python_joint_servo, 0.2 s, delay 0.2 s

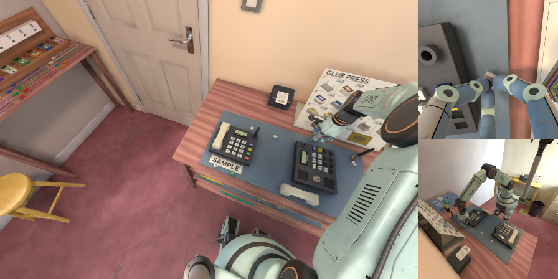R joints 11 47 77 2 48 24, 574 -116 854, 0 0 -100, 81 -59 0, 6, tips 0 -7 147, 12 8 148, -9 5 147. Torso joints 276. Base. Camera 33 235 1508, 44 18 -88, 38 -92 0
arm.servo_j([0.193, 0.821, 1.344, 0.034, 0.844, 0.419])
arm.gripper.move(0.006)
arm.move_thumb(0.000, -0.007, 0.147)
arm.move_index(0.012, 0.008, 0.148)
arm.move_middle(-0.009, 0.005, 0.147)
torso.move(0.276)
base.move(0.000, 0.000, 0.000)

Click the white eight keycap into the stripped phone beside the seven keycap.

arm.servo_j([0.226, 0.699, 1.468, 0.044, 0.847, -0.287])
arm.gripper.move(0.000)
arm.move_thumb(0.000, 0.003, 0.142)
arm.move_index(-0.001, -0.001, 0.140)
arm.move_middle(0.003, -0.002, 0.140)
